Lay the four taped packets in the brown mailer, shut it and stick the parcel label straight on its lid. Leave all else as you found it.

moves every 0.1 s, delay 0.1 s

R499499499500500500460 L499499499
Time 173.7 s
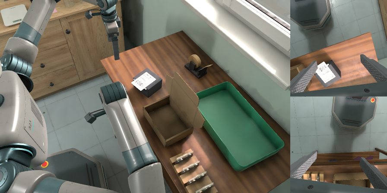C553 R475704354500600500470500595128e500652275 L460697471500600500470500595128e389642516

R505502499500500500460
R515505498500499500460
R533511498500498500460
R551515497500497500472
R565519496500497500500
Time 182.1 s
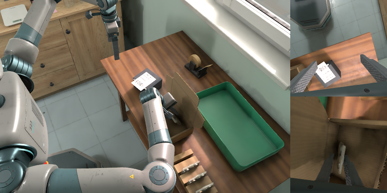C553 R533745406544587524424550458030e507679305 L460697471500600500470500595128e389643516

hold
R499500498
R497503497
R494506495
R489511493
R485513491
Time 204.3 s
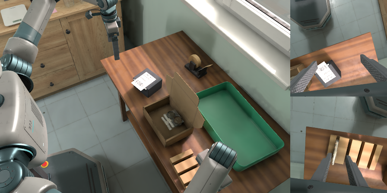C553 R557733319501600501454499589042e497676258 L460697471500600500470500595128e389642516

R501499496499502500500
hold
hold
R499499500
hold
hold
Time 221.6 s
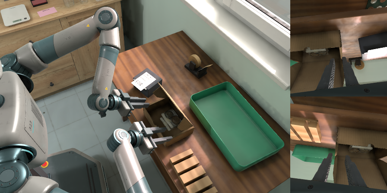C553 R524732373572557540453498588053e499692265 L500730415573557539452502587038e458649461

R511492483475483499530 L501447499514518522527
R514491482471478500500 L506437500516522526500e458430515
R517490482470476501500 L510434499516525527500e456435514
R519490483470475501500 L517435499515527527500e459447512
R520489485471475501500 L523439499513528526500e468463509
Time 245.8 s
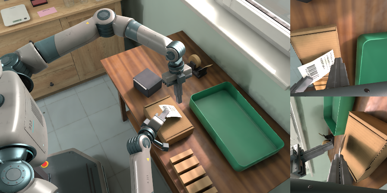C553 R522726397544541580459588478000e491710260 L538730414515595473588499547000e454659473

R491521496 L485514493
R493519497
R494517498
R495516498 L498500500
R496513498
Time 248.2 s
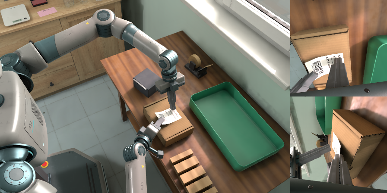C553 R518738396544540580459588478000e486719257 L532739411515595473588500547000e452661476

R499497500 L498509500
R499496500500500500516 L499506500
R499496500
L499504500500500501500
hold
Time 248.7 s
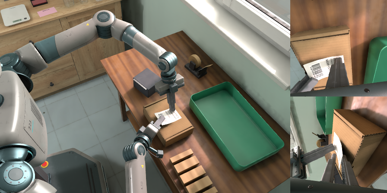C553 R518737396544540580459588478016e486719257 L532741411515595473588500547000e452663477

R499499500
R494499497
R488498494
R482496491
R479492490
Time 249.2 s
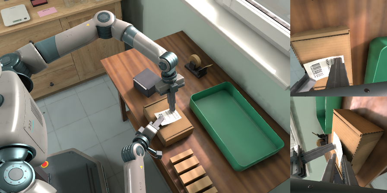C553 R516736394544541580459588478016e486719256 L532741411514595473588500547000e452664476

R483484492
R492477496500500500484
R509477505499500500500e514479507
R525483514496499498500
R538494519490497495500
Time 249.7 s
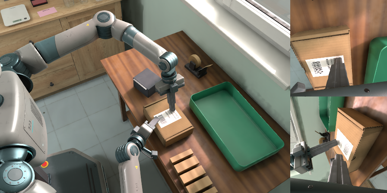C553 R513730393544541580459588478000e486716255 L532741411514595473588500547000e452664476

R545502521485495492500
R545509520482495491500
R543513519484496491500
R537517517489497494500
R530520514
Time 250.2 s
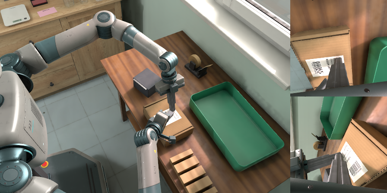C553 R530732401544551573470586458000e496704266 L532741411514595473588500547000e452664476

R520520510
R510519505
R498514500
R489509496
R481504494
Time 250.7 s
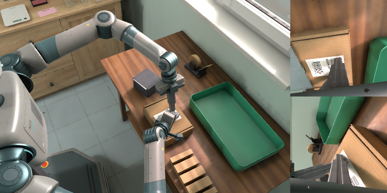C553 R536740404544553572472585455000e497705271 L532741411514595473588500547000e452664476

R476503491
R473503490
R471503490
R471503490
R470503490499500501500
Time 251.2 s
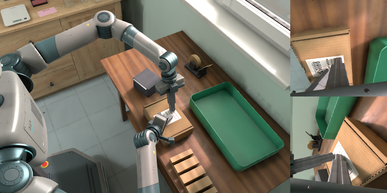C553 R528740401545552572472585456000e495708267 L532741411514595473588500547000e452664476

R471503490
R471503490
R473503491
R477502492
R484498495 L499499501
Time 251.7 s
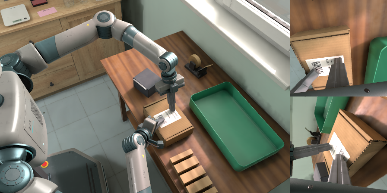C553 R517740397546552572473585456000e493711264 L532741411514595473588500547000e452664476

R491491496 L498493501
R496479494 L496481504e497488502
R499467490 L492468506
R498460481 L482459511
R497457472500500500540 L473456515500500500540
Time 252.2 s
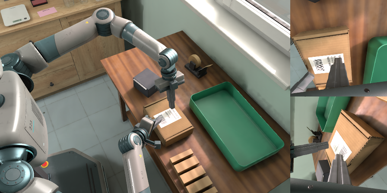C553 R515734394545553572472585455000e493708262 L531735412514595473588500547000e451660477

R497456463500500500540 L466456519500500500540
R498456457500500500540 L462456523500500500540e470475528
R499458454500500500540 L460457526500500500540e467476529
R501460453500500500540 L461459528500500500540e465479529
R502467460500500500522 L467467525500500501514e471485523
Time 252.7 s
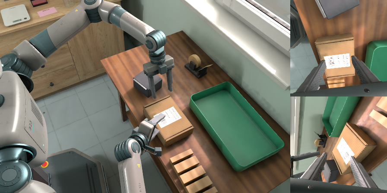C553 R514717378545553572472585455080e489694248 L517718421515595473588499547087e440650488

R502475469 L474475520e478490517
R501485482 L484486512e488495509
L492493507
hold
hold
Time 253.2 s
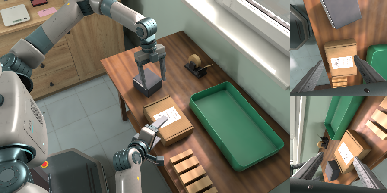C553 R515709368545553572471585455090e482685236 L509710427514595473588500547090e431645496

L499499500
hold
hold
hold
hold
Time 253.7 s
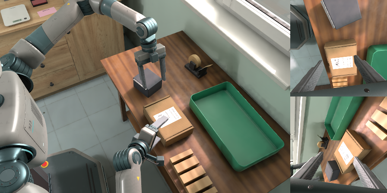C553 R515709368545553572471585455090e482685235 L509709427514595473588500547090e431645495

hold
hold
hold
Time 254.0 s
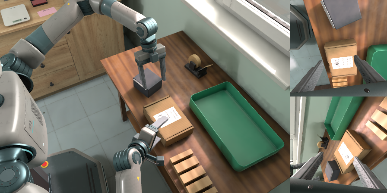C553 R515709368545553572471585455090e482685235 L509710427514595473588500547090e431645495

hold
R499499500
done
